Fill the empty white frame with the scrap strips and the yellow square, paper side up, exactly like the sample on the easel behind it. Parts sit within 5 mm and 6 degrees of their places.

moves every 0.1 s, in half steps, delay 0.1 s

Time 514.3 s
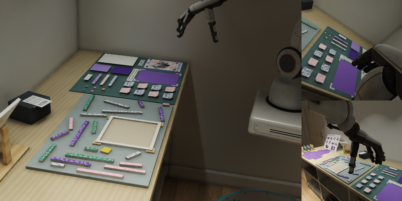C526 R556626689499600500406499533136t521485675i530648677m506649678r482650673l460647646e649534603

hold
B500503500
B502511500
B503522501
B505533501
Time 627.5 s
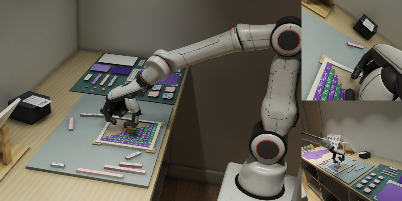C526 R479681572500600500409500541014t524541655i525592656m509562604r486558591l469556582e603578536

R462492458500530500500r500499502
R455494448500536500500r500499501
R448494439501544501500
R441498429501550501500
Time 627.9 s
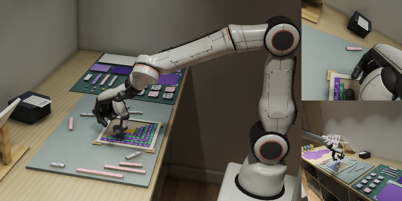C526 R470680562500600499421501562014t524542655i525592657m509562605r486557593l470555584e596579536

R433500422500554500500
R429506418500558500500
R432510418500556500500
R435512421500554500500
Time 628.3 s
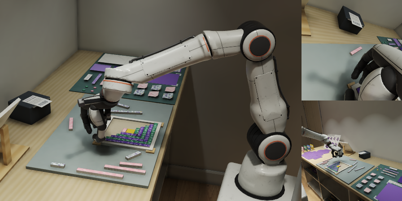C526 R456679545499600500452500588014t524542655i525592657m509562606r486557594l470555584e575583532

R439514428499550499500
R444516432499548499500
R452516440499542499500
R458516448497536500500
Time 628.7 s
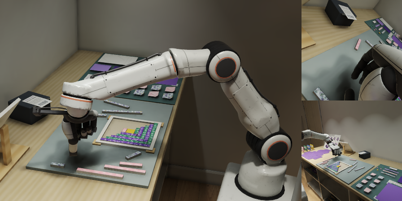C526 R443682529500600501490499599014t524542655i525592657m509562606r486557594l470555584e550598521

R464518457497530500500
R473520468497522500500
R483516481497514500500
R493508493
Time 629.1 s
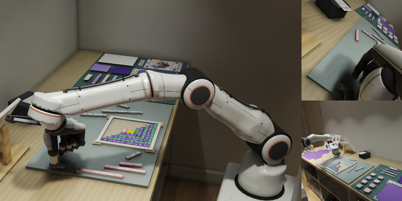C526 R435686519500600501513499599014t524542655i525592657m509562606r486557594l470555584e535616514

hold
hold
R501498501500500500500
R501498501
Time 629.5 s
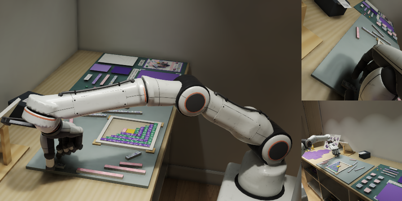C526 R434687517500600500516500599014t524542655i525592657m509562606r486557594l470555584e533620514

R501500501t500505500i500495500
R503504503
R503506503500502500500i500495500
R503508503t501502500i501495500
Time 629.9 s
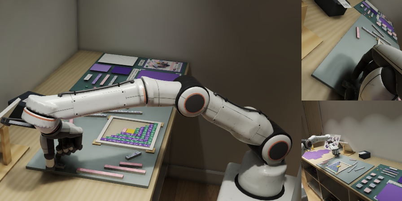C526 R434688517500600500516500599009t524545655i525588657m509562606r486557594l470555584e533620514

R503508503t501502500i501495500
Rt500503500i500495500
R501500501t500503500i501495500
R503498500t500504500i501495500
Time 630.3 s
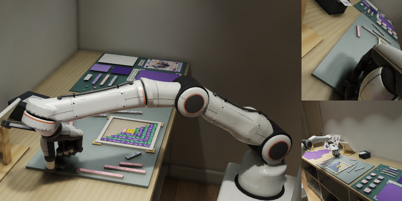C526 R434690518500600500517500599003t525548655i526583657m509562606r486557594l470555584e532620514

Rt500504500i501495500
Rt500500499i500499499
Rt500502498i500497498m500500499r500500499l500500499
Rt500504497i500495497m500500496r500501496l500501497
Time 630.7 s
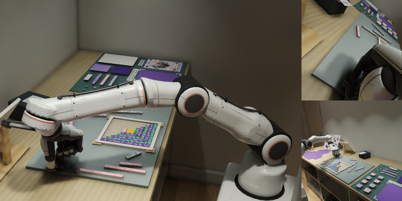C526 R434690518500600500517500599000t524550656i526580658m509562606r486557594l470555584e532620514

Rt501506497i501494497m500499495r500500496l501501496
R504496501m500500495r500500496l501501496
R504494501t501507497i501494497m500500495r500500496l501501496
R501488501m500500495r500500496
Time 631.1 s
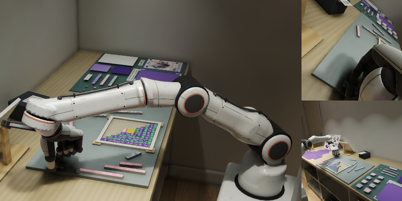C526 R434690518500600500517500599000t524549655i526579657m509561601r486557589l470557580e533620514

R501482501m500500496r500501496l500501497
R509476508m500500496r500501496l500501497
R522472524m500500496r500501496l500501497
R538470545m500500496r499501496l500501497
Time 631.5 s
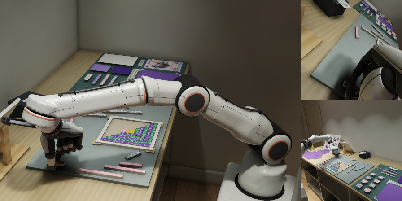C526 R434687518500600500517500599000t524549655i526579657m509562595r486558584l470558576e533619514

R556474568m500501496r499501497l500501497
R572478584500502500500
R579482590m500502498r500502499
R578488592
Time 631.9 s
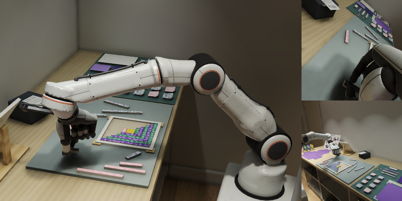C526 R445682532499600500517500599000t524549655i526579657m509563590r486559580l469559573e545603522

R580492593501504499500
R581496595
R582500596
R582504596500502497500
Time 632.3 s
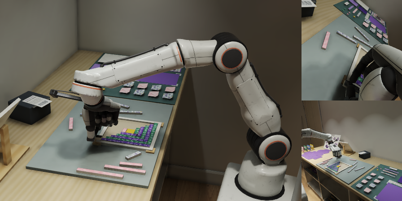C526 R462680551499600499519501598001t524549655i526579657m509564589r486560580l469559572e561590530

R581506595
R577508591503504497500
R568510579
R554512565
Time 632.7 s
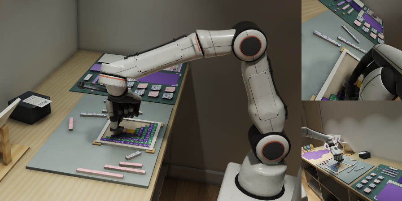C526 R479682572499600499520502598001t524549655i526579657m509564589r486560580l469559572e575583536

R539514549
R523512528
hold
R503500503
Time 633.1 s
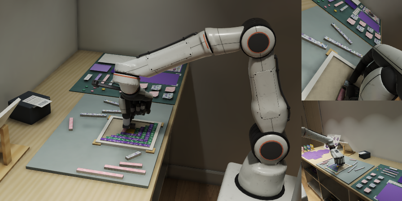C526 R488685582500600499521501598001t524549655i526579657m509564589r486560580l469559572e581581538

hold
hold
R500504503500488500500
R499510504500478500500
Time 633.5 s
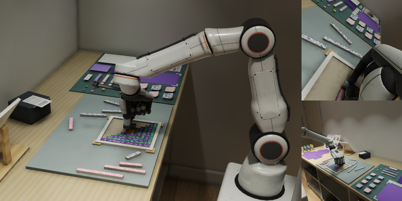C526 R488685583500600500521500598001t524549655i526579657m509564589r486560580l469559572e581581538

R499508504500484500500
R501506501
R503504497
R504502496500500503500
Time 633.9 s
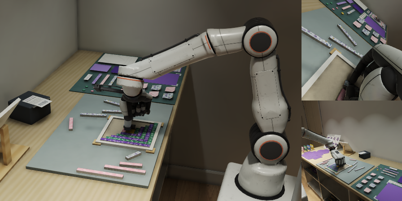C526 R487688583501600500510500599001t524549655i526579657m509564589r486560580l469559572e583581538

R504500496
R504500496500500500500
hold
R501498499
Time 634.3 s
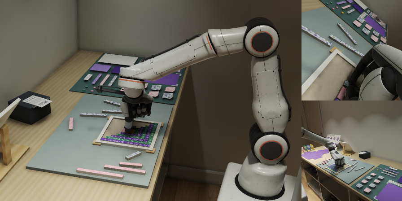C526 R488688582500600500510500599001t524549655i526579657m509564589r486560580l469559572e583581538

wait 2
Rt501506498i501495498
R503500500t500502499i500498499
Rt500499500i500501500
R501498501t500498500
R501492501t500497500i500503500
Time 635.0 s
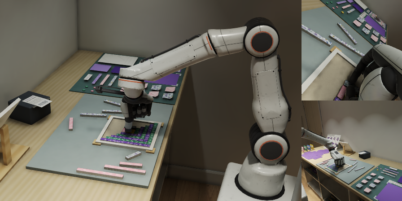C526 R488688582500600500510500599001t524549655i526580657m509564589r486560580l469559572e583581538

R500486500t500495500i499508500m500499505r500498503l500499502
R501482499t500492500i499511500m500498510r500499505l501497507
R503478497500498500500t500495500m500497511r500499505l500498505
R504472482500490500500m499499510r500499509l502497505
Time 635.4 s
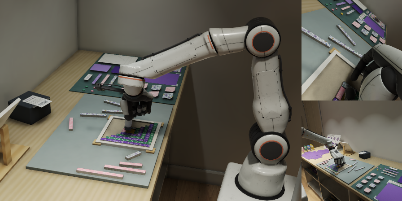C526 R488685582500600500510500599012t524542655i525589657m509562596r486559584l469557577e584581538

R508468457500478500500m499500506l501498504
R511476425500460500500m500501504r500499507l501498504
R514486399500446500500
R516500385499440501500l500500502
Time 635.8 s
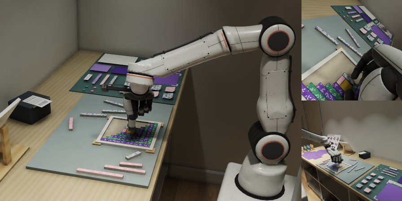C526 R490680570500600501487499599014t524541655i525592657m509562604r486557592l470554582e593579536

R516510382497438500500
R514518391497442500500l501501502
R512524404497448500500
R511528430497462500500
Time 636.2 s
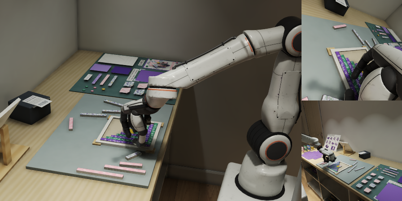C526 R493683545500600502446499584014t524541655i525592657m509562605r486557594l470555584e607578536

R508528457496476499500
R504518479494488500500
hold
hold
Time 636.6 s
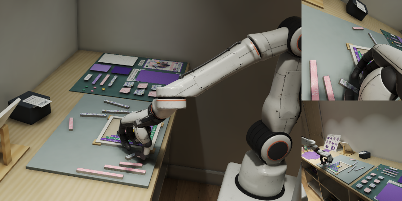C526 R494687537500600500433500575014t524541655i525592657m509562605r486557594l470555584e610578537

R500500503
R500500503500500500500
hold
R500502500t500505500i500495500
R499506499500502500500
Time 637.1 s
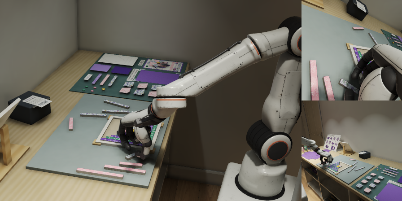C526 R494687537500600500433500575014t524541655i525592657m509562605r486557594l470555584e611578537

R499508499i500495500
R500508500t500503500i501494500
R501508501
Rt500503499i501494499
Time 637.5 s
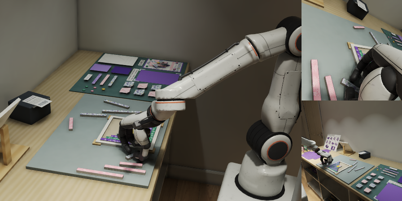C526 R493689537500600500434500575005t524547655i525584657m509562605r486557594l470555584e609578537

R501502501t500503499i500494499
Rt500504500i500495500
R503500503i500495500
Rt500500499i500499499
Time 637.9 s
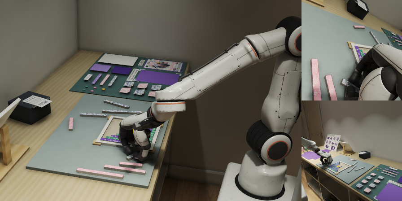C526 R494690537500600500434500575000t524549655i526579657m509562605r486557594l470555584e609578536

Rt501503497i501497497m500500498r500500498l500501498
Rt501505496i501495496m500499495r500500496l501500496
Rr500500496l501500496
R500496500t501507498i501494498m500500495r500500496l501501496
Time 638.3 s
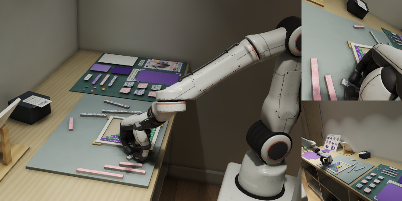C526 R494690537500600500434500575000t524549654i526579656m509561601r486557591l470556582e609578536

R500494500m500500495r500500496l501501496
R501488501r500500496
R501482501i501494497m500500496r499501496l500501497
R497474511500496500500m500500496r499501496l500501497
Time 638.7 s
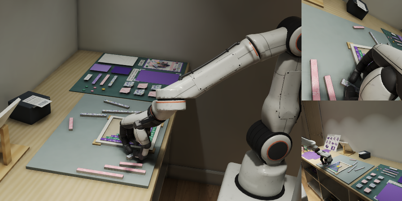C526 R494688537500600500434500575000t525549655i526579657m510561596r487557586l471557577e610578537

R489468528500488500500
R481468554499476499500m500501496r500501496l500501497
R472476578499464499500
R469486587500462500500
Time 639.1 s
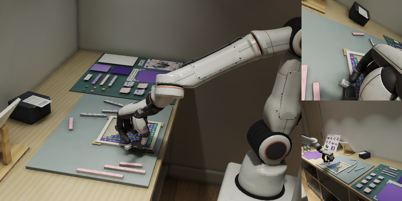C526 R491682545501600499425501566000t525549655i526579657m510562591r486558582l470558574e613578537

R472492581500466503500m500502498r499502499l500501499
R474496570500470503500
R477500567501472501500
R477504564501474501500r500502499
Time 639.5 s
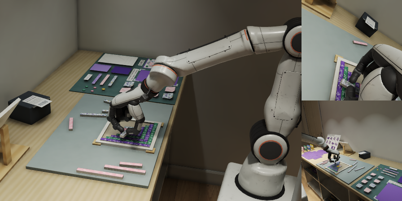C526 R484681561501600499410501544001t525549655i526579657m510564589r485560580l469559572e611578535

R478508560500474503500
R480510558500474503500
R484516548500480503500
R488520536500486503500
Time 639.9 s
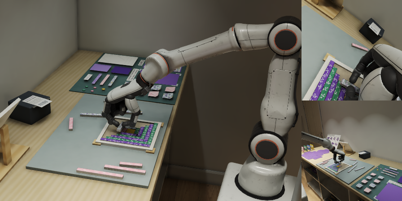C526 R479682574501600500403501526001t525549655i526579657m510564589r486561579l469559572e602578537

R492514520500492503500
R499504507
hold
hold
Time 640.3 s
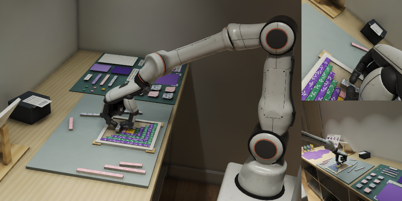C526 R477685578500600500402500521001t525549655i526579657m510564589r486561579l469559572e598578539

hold
hold
R501504499
R500510497500498500500
R500512497
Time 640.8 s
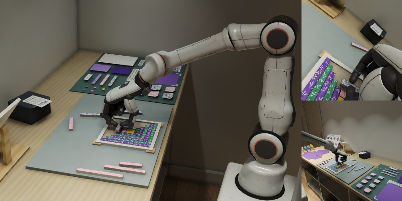C526 R478685578500600500402500521001t525549655i526579657m510564589r486561579l469559572e598578539

R501508499
R506504497500500500500
R508500497
R508498497
